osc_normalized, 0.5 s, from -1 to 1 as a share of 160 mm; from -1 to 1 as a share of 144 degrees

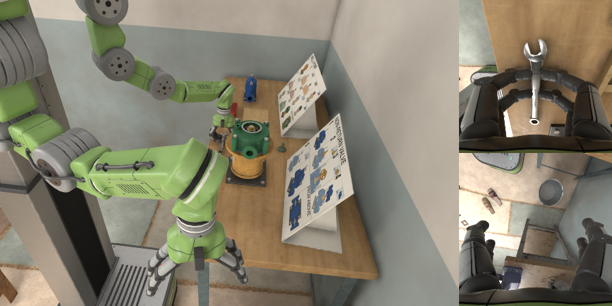R 445 -359 307, 0 -1 -100, 96 28 0, 126, tips 18 -82 142, 18 82 142, -18 82 142, -18 -82 142. L 395 484 -1, 0 -1 -100, 100 2 0, 9, tips 19 13 130, 18 -12 131, -18 -12 130, -18 12 130. Base. Camera 511 -654 836, -6 78 -62, 99 11 5

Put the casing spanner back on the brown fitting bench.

[0.000, 0.000, 0.000, 0.000, 0.000, 0.000, -1.00, 0.000, 0.000, 0.000, 0.000, 0.000, 0.000, 0.000, 0.000, 0.000, 0.000, 0.000, 0.000, 0.000, 0.000, 0.000, 0.000, 0.000, 0.000, 0.72, 0.000, 0.076, 0.020, 0.000, -0.123, 0.072, 0.000, -0.107, 0.036, 0.000, 0.125, 0.066, 0.000, 0.000, 0.000]
